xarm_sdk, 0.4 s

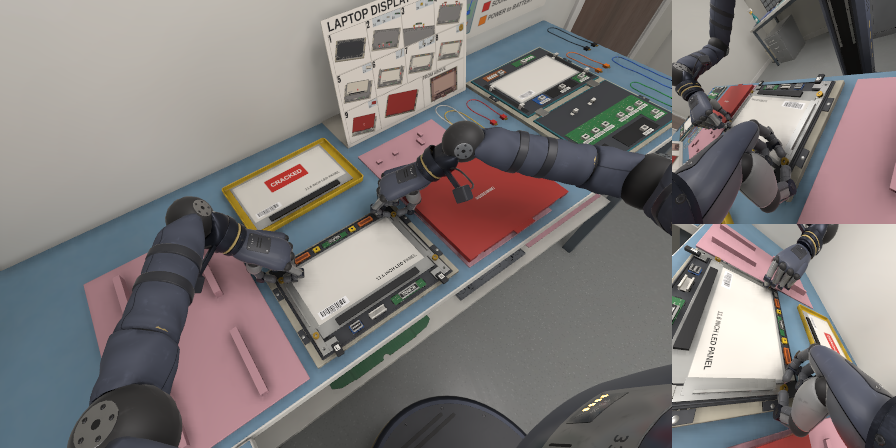R 543 -158 2, 2 5 -100, 53 85 5, 5, tips 16 32 107, 18 60 108, 7 45 62, -10 43 56, -22 42 51. L 554 119 2, -3 -4 -100, 59 81 -5, 6, tips 18 -32 106, 18 -60 108, 7 -45 63, -10 -43 56, -22 -42 51. Base. Camera 216 185 634, 50 -30 -82, -58 -82 -5
right.set_servo_cartesian([543.0, -157.8, 1.7, 177.0, -0.3, 148.0])
right.set_gripper_position(48)
right.move_thumb(15.9, 31.9, 106.6)
right.move_index(18.4, 59.5, 108.0)
right.move_middle(6.7, 45.1, 62.4)
right.move_ring(-10.0, 42.9, 55.8)
right.move_little(-21.9, 41.8, 50.6)
left.set_servo_cartesian([553.6, 118.7, 2.1, -177.0, -0.3, 143.9])
left.set_gripper_position(50)
left.move_thumb(17.8, -32.2, 106.0)
left.move_index(18.3, -60.1, 108.1)
left.move_middle(6.6, -45.5, 62.6)
left.move_ring(-10.0, -43.1, 55.6)
left.move_little(-21.8, -41.6, 50.8)
base.move(0.0, 0.0, 0.0)

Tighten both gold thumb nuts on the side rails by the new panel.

right.set_servo_cartesian([544.4, -157.6, 3.0, 176.6, -0.1, 190.2])
right.move_thumb(16.0, 32.1, 106.2)
right.move_index(17.4, 61.4, 107.9)
right.move_middle(6.7, 44.2, 70.5)
right.move_ring(-9.9, 42.0, 61.7)
right.move_little(-21.0, 39.6, 55.7)
left.set_servo_cartesian([554.3, 120.0, 2.4, -176.6, 0.3, 186.5])
left.set_gripper_position(42)
left.move_thumb(17.8, -33.1, 106.0)
left.move_index(18.4, -61.3, 108.0)
left.move_middle(6.6, -43.5, 69.6)
left.move_ring(-10.0, -42.1, 59.6)
left.move_little(-21.8, -40.6, 53.8)
